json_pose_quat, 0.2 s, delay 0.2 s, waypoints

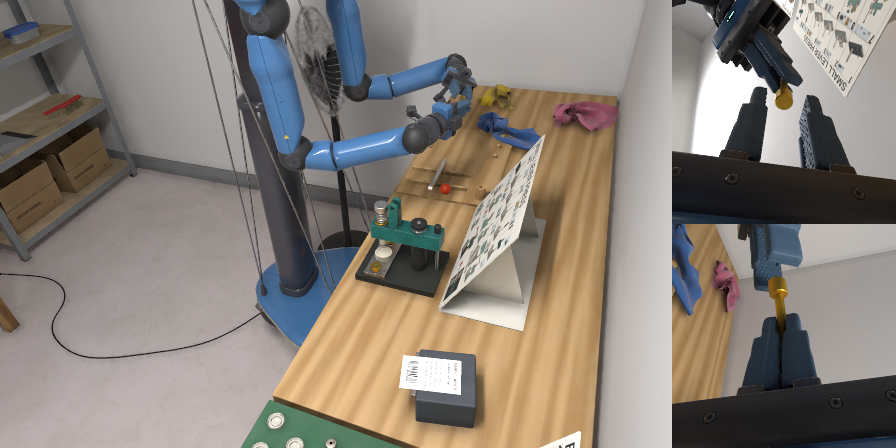R 477 98 1050, 34 94 0, 0 1 100, 7. L 454 163 1049, 33 -94 0, 81 29 -51, 31. Base. Camera 762 -1248 1717, -38 69 -61, 91 41 -10
{"right": {"position": [0.477, 0.098, 1.050], "rotation": [0.123, 0.122, 0.698, 0.695], "gripper": 0.007}, "left": {"position": [0.454, 0.163, 1.049], "rotation": [0.451, 0.243, 0.663, -0.546], "gripper": 0.031}, "base": [0.000, 0.000, 0.000]}

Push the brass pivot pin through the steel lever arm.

{"right": {"position": [0.476, 0.097, 1.049], "rotation": [0.124, 0.122, 0.698, 0.695], "gripper": 0.000}, "left": {"position": [0.459, 0.146, 1.049], "rotation": [0.452, 0.245, 0.660, -0.548]}}
